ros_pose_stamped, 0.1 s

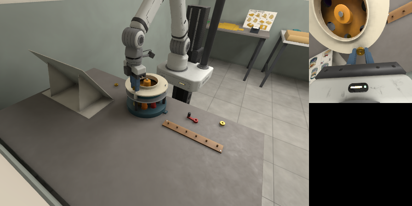R 550 39 180, 0 0 -100, 26 97 0, 24. Base. Camera 993 458 578, -64 -44 -63, -59 80 5
pose: {position: {x: 0.5502, y: 0.0386, z: 0.1797}, orientation: {x: 0.131, y: 0.991, z: -0.001, w: 0.002}}
gripper: {position: 0.0241}
base: {forward: 0.0000, left: 0.0000, turn_left: 0.000}

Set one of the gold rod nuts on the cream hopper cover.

pose: {position: {x: 0.5504, y: 0.0386, z: 0.1765}, orientation: {x: 0.148, y: 0.989, z: 0.001, w: -0.002}}
gripper: {position: 0.0000}
